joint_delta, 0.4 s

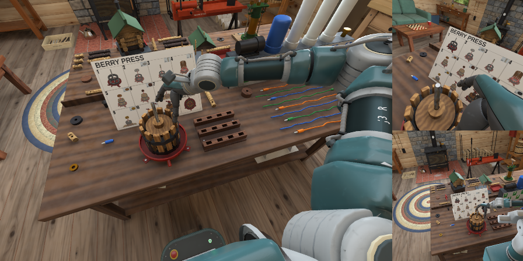R joints 99 51 -108 113 71 -36 63, 535 -41 204, -11 39 -91, 96 28 1, 96, tips 15 -12 123, 24 106 124, 6 106 125, -10 40 66, -22 39 60. Torso joints 720. Base. Camera 123 -25 631, 55 -17 -82, -29 -96 0

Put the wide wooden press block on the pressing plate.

R493554502482497493497483t500511502i500485501m500487500r500500500l500500500 B500500500
